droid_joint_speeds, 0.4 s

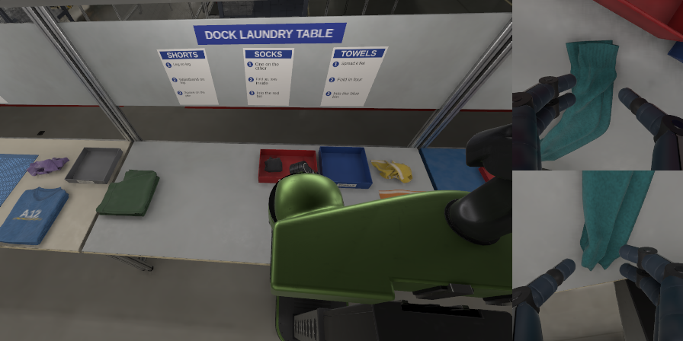R joints -60 -8 99 17 -54 152, 255 132 109, 0 0 -100, -14 -99 0, 48, tips 0 -34 145, 12 32 146, -12 32 147. L joints -7 8 81 37 -72 111, 532 103 108, 0 -1 -100, 35 -94 1, 47, tips 0 32 146, 12 -31 147, -12 -32 146. Torso joints 802. Base. Camera -112 280 1248, 55 9 -83, 8 -100 -5

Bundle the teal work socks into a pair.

[0.25, 0.04, -0.04, 0.44, -0.28, -0.79, 0.66, 0.000, 0.006, 0.000, 0.000, -0.002, 0.000, 0.000, -0.006, 0.000, 0.10, 0.04, -0.02, -0.08, -0.36, -0.40, 0.63, 0.000, 0.000, 0.000, 0.000, 0.000, 0.000, 0.000, 0.000, 0.000, 0.000, 0.000, 0.000, 0.000]
